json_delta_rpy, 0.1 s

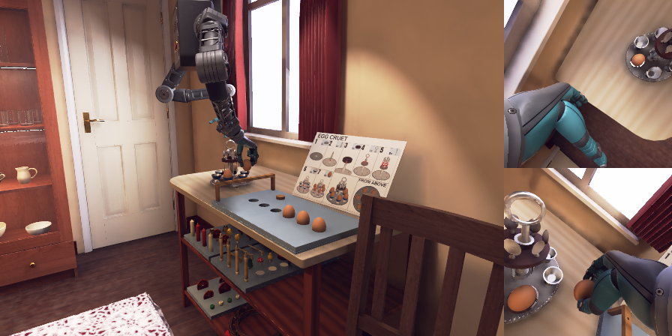R 184 -198 124, 0 0 -100, 94 34 0, 36, tips 16 21 124, 24 72 125, 6 72 125, -10 42 59. L 143 241 243, -70 11 -71, -71 5 70, 96, tips 15 12 123, 21 -106 124, 4 -106 125, -13 -107 122. Base. Camera -224 -1690 436, 27 94 -21, 96 -28 -1

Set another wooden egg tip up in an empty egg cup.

{"right": {"position": {"x": -0.1, "y": 19.3, "z": -7.1}, "rotation": {"roll": 0.2, "pitch": -0.1, "yaw": -0.1}, "grip": 0.22}}
